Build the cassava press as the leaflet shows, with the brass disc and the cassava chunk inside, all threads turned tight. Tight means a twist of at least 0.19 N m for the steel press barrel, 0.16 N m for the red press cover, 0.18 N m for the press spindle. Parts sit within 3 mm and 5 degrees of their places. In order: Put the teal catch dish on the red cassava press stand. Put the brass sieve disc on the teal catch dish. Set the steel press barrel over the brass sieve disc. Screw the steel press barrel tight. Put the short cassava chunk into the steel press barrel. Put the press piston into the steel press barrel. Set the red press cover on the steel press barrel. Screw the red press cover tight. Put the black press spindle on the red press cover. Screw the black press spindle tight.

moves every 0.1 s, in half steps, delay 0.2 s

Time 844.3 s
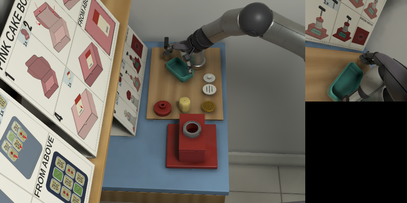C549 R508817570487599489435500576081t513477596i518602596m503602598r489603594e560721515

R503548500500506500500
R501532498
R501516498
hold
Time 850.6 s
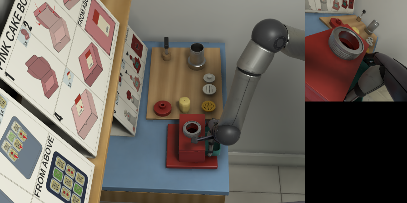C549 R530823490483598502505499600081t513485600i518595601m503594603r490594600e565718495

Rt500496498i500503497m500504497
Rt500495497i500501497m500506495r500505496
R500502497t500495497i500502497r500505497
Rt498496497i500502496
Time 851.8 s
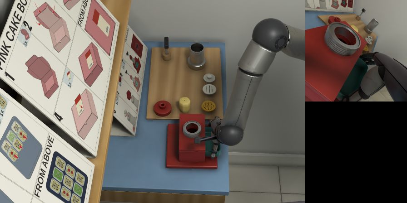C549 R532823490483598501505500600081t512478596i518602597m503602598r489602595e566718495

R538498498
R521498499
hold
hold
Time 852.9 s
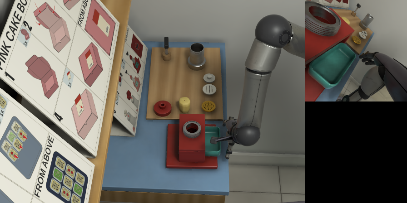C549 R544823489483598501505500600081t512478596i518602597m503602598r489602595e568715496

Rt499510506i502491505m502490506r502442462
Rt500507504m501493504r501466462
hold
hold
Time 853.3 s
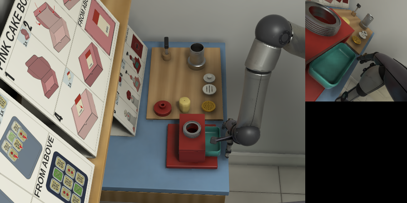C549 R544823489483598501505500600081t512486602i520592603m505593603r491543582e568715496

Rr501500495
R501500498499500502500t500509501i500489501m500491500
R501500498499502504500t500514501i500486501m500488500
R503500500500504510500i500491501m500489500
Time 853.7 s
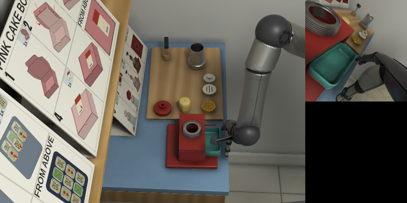C549 R544823489483598501505500600081t513489603i520589604m505590605r491533560e568715496

R503500500500504516500i500496500m500495500r500500499e505500488
R503500500502506520500t500505501m501500500e502502488
R503500500504506524500t500509500i500489500m500488500e497508495
R500500500502506525500t500499498i500498500m500497500e493512496
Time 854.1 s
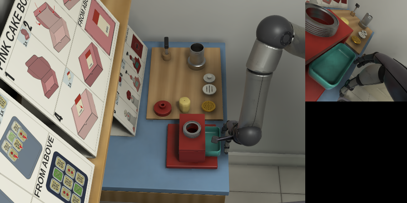C549 R544823489478598501506500600063t513503605i520577606m505578605r492534556e568715494

R500500500502506525500t500497499i500501500e490514500
R500500500502506525500e490514497
R503502500501506524500e492512494
R493502499502506520500m500501500e487516500
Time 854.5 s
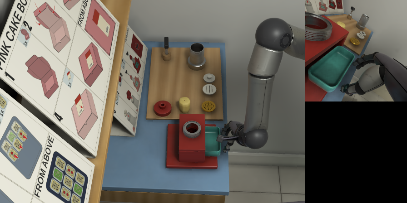C549 R543823489464593504510500600055t513506605i520573606m505573606r492534556e567717494

R477500499e480518518
R459500500e476520529
R446498502e480516528
R443500503
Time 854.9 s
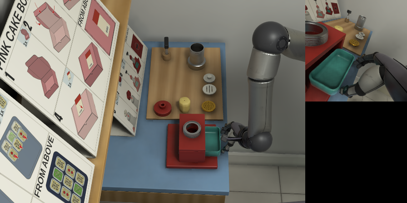C549 R542823489454589506513500599059t513504605i520575606m505575605r492534556e565719494

R446498502
R455500502
R466498500
R477500499
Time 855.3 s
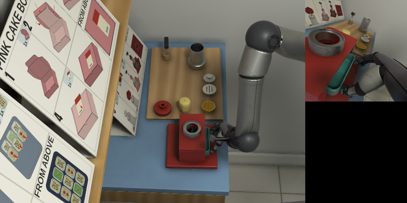C549 R532823490454588506514500599059t513504605i520575606m505575605r492534556e562722498

R484498500
hold
R496498499
R510496498
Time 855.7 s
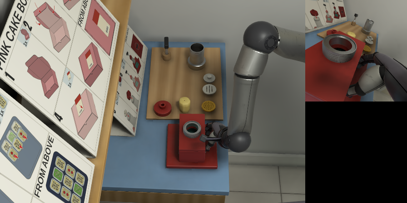C549 R527823490454588506514500599059t513504605i520575606m505575605r492534556e561723499

R530490499
R557482497
R579474495
R586472493
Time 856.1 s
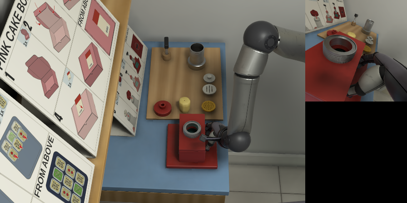C549 R528823490454588506513500599059t513504605i520575606m505575605r492534556e561723499

R576474495
R554482498
hold
hold
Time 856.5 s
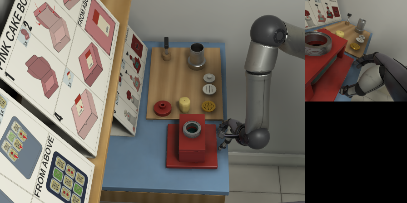C549 R540819489453588506513500599059t513504605i520575606m505575605r492534555e565717498

hold
hold
hold
R494490516499490494500t500497500i500502500m500502500
R489482535500480487500
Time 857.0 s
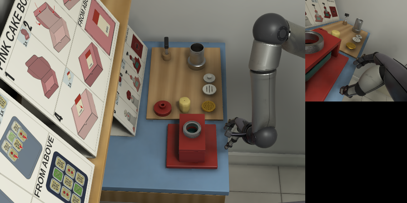C549 R545817489454588506513500599059t513504605i520575606m505575605r492534555e566716498

R481480557498470480500
R480484569501466477500
R477492575502462476500
R477496575505462475500
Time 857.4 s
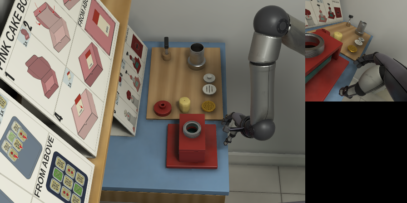C549 R543815493458591502504500600063t512501605i520577606m505577605r492534555e567713505

R477498575505462475500
R476500573506462477500
R476502573506462477500
R476506573509462476500
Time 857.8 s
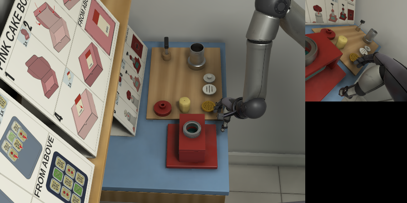C549 R540815506473596495482499598064t513501605i520577606m505577605r492534555e570709519

R476508573511464478500
R476512571512464479500
R478518562511466480500
R484522551511468483500
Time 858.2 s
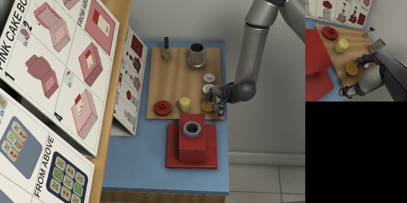C549 R536816519488599495460499592064t513501605i520577606m505577605r492534555e573708530

R489518532509478489500
hold
hold
R501498498
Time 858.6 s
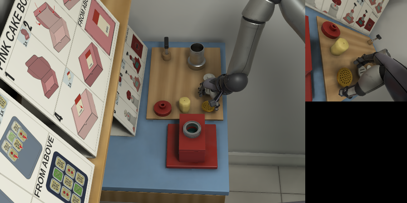C549 R533819529499600500444499583064t513501605i520577606m505577605r492534555e573710534

hold
R501502498
R500516497
R501534496
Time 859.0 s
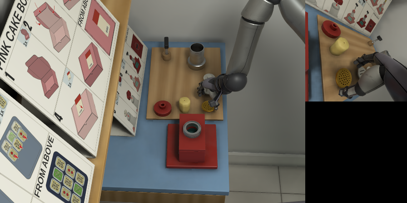C549 R533820530499600501442499582064t513501605i520577606m505577605r492534555e573710534

R501544496
R500544497
R500530497
hold
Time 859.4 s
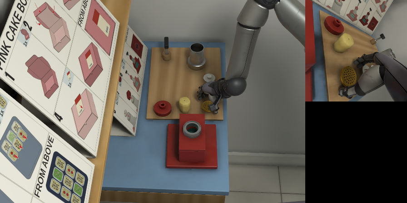C549 R533824529499600501443499582064t513501605i520577606m505577605r492534555e569714534

hold
hold
hold
R501496498t500507500i500493500m500492500
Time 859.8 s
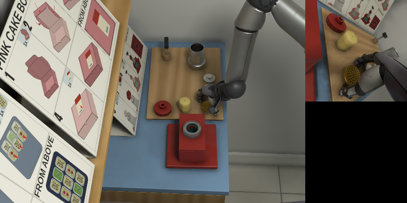C549 R532828529499600501443499582064t512501605i520577606m505578605r492534555e567716533

R501490498t500511500i500489500m500488500
R501490498
Rt500503500i500496500m500495500
R503498497t500503500i500498500m500498500
R501500498
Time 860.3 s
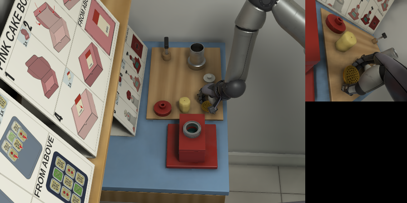C549 R532827529499600501443499582045t512510605i520567606m505567605r492534555e567715533

R501500498t501507499i500496499m500496499r500500498
Rt501507499m500495499
Rt500509499i500495499m500494499r500500497
R501498498m500494499
R501492498r500500498
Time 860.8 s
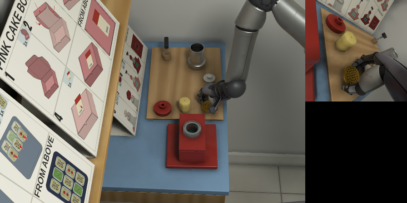C549 R532827529499600501443499582042t513511604i520565605m505566605r492534553e567715533

R501486498i499496500r500500498
R501474498r500500498
R501462496
R496440486500490500500t500508499i500497500r500500498
R490422471500478500500t500507499m500495499
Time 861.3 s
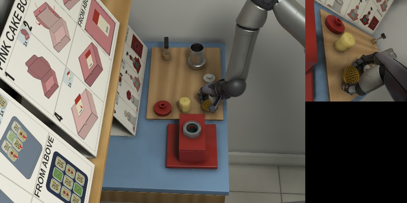C549 R532825529499600501443499582042t513511604i520565605m505566605r492534551e569714533

R479410444500466500500r500501498
R471410419500460500500t500506500
R462420399500456500500i499498500m500496500
R455432385500456500500r500501500
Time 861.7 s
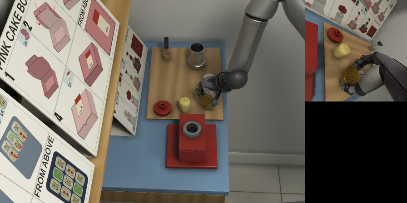C549 R531813525499600501434499576042t512510604i520565605m505566605r492534549e577706533

R453446378500456500500r500501501
R452458375500456500500
R458478388500460500500t500506500
R465496407500466500500t500505500m500497499r500499501
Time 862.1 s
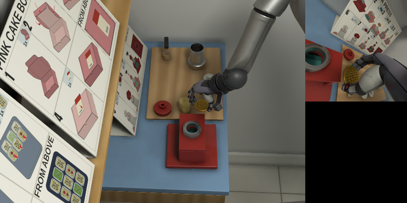C549 R523801507499600501417499556043t512510605i520565606m505566606r492535548e581702528

R479508441
R490512471
R498508493499496502500t500507499m500496499
Rt501508499
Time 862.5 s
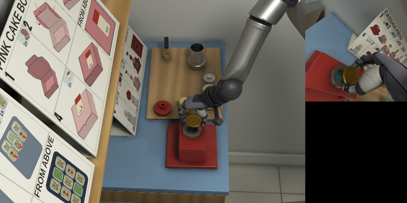C549 R517799491499600501408499538043t512510605i520565606m505566606r492535550e577703522

Rt501509499i500497499m500495499r499501499
R501500498t500508499
Rt500507500
Rt500506500i500498500m500496499
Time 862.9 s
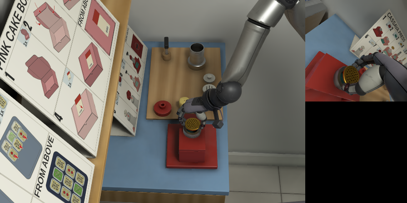C549 R517800490499600500407499536042t513510605i520565606m505566606r492535550e576704521

R501502498
R501508498
R501510498t500509499i500497500m500495499
R501512498
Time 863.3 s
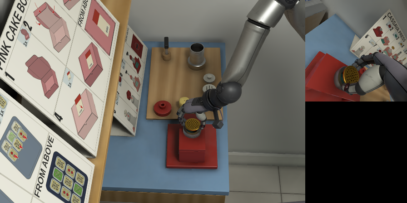C549 R517801490499600500407498537043t513510605i520565605m505566605r491536549e576704521

R501508498
R501506498t500507499
Rt499506500m500496499
Rt499505500i500498500
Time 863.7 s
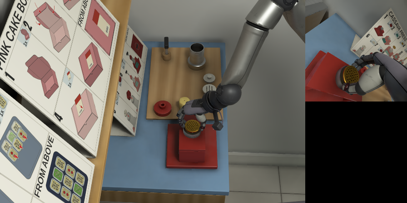C549 R517803490499600500407498537042t513511605i520565605m505566605r491536549e575705520

Rr501499501
Rt500506499
Rt501508499
Rt501506499m500497499
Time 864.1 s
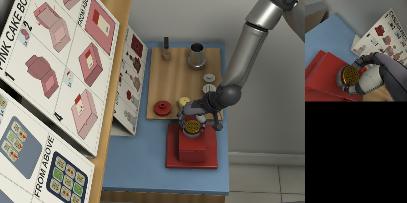C549 R517803490498600500407498537043t512510605i520565606m505565605r491535549e574705520

Rt500502500i500499500m500499500
Rt500499500i500501500m500501500
Rt499497500i500502500m500502500
Rt500496500i500504500m500504500
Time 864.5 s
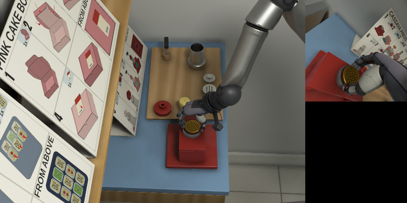C549 R517803490499600500407498537043t513510604i520565606m505566605r492535550e574705520

Rt500495500i500505500m500505500
Rt500498500i500507500m500506500r500500502
Rm500504500r500499504
Rr500499504
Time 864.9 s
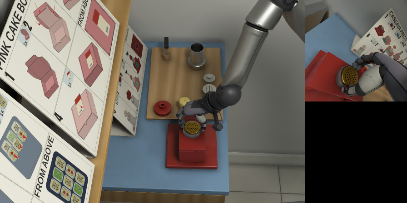C549 R517803490499600500407498537049t512507604i521567606m506568605r492535550e574705520

R501494498r500500503
R501488498i499500500r500500502
R501480498
R501474498
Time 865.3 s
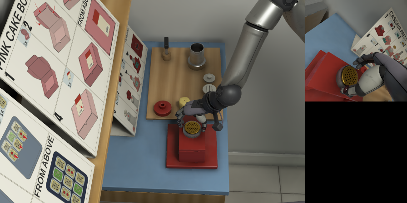C549 R517803490499600500407499537055t512505604i521573606m506573605r492534554e574705520

hold
R501488498
R501496498
hold
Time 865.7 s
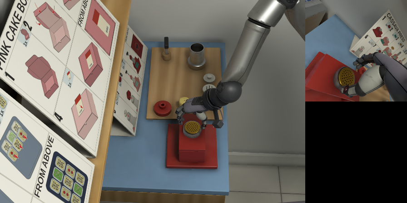C549 R517799490498600500407498537055t512505604i520573606m506573605r492534555e576704521

hold
R502490520500508500500t500496500i500504500m500505500
R504480545500516500500t500495500i500505500
R508478582500528500500m500505500
R512480608500536500500
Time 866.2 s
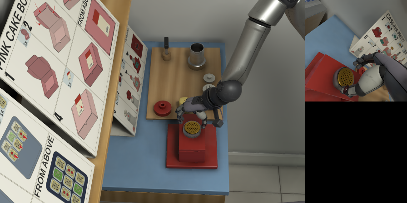C549 R517799490499600500407499537056t512505604i520574606m506574605r492534555e577704522

R514488628501540498500
R513494635501542498500e531494554
R513498638501542498500e531496551
R515500636500544500500
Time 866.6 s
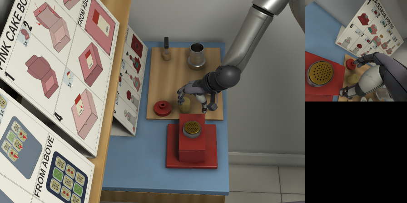C549 R518796504499600500414499551065t512501604i520578606m506579605r492534555e582702530

R515502636500544500500
R515506636500544500500
R513508638501544498500
R513510638501542498500
